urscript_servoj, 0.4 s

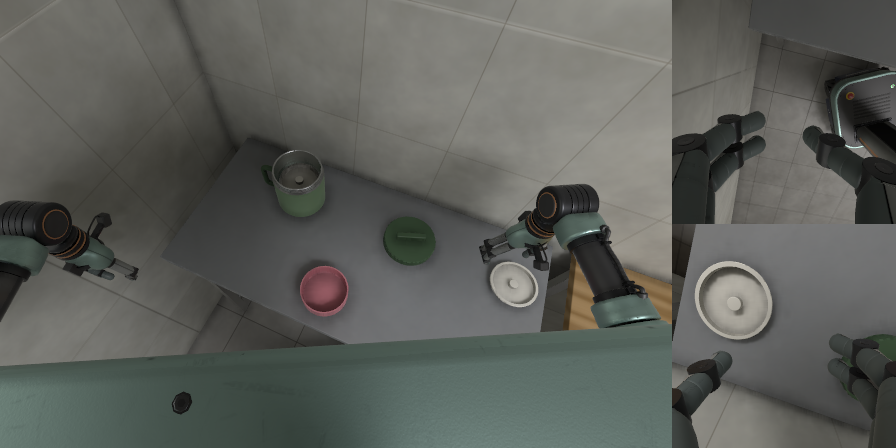R joints -5 34 92 34 -87 -89, 392 -429 922, -1 0 -100, 0 100 0, 82, tips 0 -54 146, 12 46 147, -12 46 147. L joints -9 45 99 45 -88 80, 381 451 970, 0 0 -100, -29 -96 0, 31, tips 0 25 145, 12 -24 146, -12 -23 146. Torso joints 916. Base. Camera 116 -4 1658, 46 -3 -89, -6 -100 0
servoj([-0.0835, 0.5988, 1.6026, 0.6000, -1.5172, -1.5530]) # right
rq_move(88) # right
set_thumb([0.000, -0.054, 0.146]) # right
set_index([0.012, 0.046, 0.147]) # right
set_middle([-0.012, 0.046, 0.147]) # right
servoj([-0.1546, 0.7939, 1.7342, 0.7804, -1.5315, 1.3930]) # left
rq_move(192) # left
set_thumb([0.000, 0.025, 0.145]) # left
set_index([0.012, -0.024, 0.146]) # left
set_middle([-0.012, -0.023, 0.146]) # left
set_torso([0.916])
set_base([0.000, 0.000, 0.0000])

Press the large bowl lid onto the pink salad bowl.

servoj([-0.0747, 0.6266, 1.2944, 0.6582, -1.2750, -1.7392]) # right
rq_move(147) # right
set_thumb([0.000, -0.040, 0.146]) # right
set_index([0.012, 0.027, 0.147]) # right
set_middle([-0.012, 0.027, 0.147]) # right
servoj([-0.1538, 0.7932, 1.7333, 0.7798, -1.5318, 1.3922]) # left
set_index([0.012, -0.023, 0.146]) # left
set_base([0.000, 0.000, 0.0001])
